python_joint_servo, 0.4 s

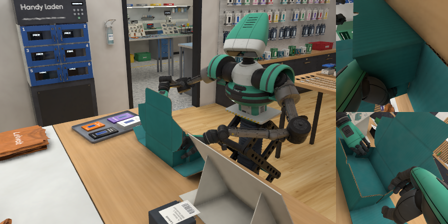R joints 43 55 -27 115 74 -58 -4, 524 -156 146, 19 23 -95, 70 65 29, 36, tips 15 21 124, 21 72 125, 4 72 125, -12 73 122, -27 75 109. L joints 47 50 -53 102 59 -27 -67, 607 126 40, 82 1 -57, -2 100 -1, 0, tips 11 -39 123, 21 -52 124, 4 -51 125, -13 -51 122, -28 -50 109. Torso joints 224. Base. Camera 1305 1065 706, -52 -78 -35, -83 56 -2
right.servo_j([0.745, 0.966, -0.478, 2.014, 1.295, -1.013, -0.068])
right.gripper.move(0.036)
right.move_thumb(0.015, 0.021, 0.124)
right.move_index(0.021, 0.072, 0.125)
right.move_middle(0.004, 0.072, 0.125)
right.move_ring(-0.012, 0.073, 0.122)
right.move_little(-0.027, 0.075, 0.109)
left.servo_j([0.826, 0.873, -0.924, 1.788, 1.035, -0.477, -1.164])
left.gripper.move(0.000)
left.move_thumb(0.011, -0.039, 0.123)
left.move_index(0.021, -0.052, 0.124)
left.move_middle(0.004, -0.051, 0.125)
left.move_ring(-0.013, -0.051, 0.122)
left.move_little(-0.028, -0.050, 0.109)
torso.move(0.224)
base.move(0.000, 0.000, 0.000)

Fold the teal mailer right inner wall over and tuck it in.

right.servo_j([0.805, 0.873, -0.357, 1.415, 1.907, -1.303, -1.123])
right.move_little(-0.027, 0.074, 0.109)
left.servo_j([0.811, 0.864, -0.945, 1.744, 1.053, -0.425, -1.212])
left.gripper.move(0.001)
left.move_thumb(0.018, -0.059, 0.115)
left.move_index(0.020, -0.042, 0.120)
left.move_middle(0.004, -0.044, 0.122)
left.move_ring(-0.012, -0.048, 0.120)
left.move_little(-0.027, -0.049, 0.109)
torso.move(0.223)
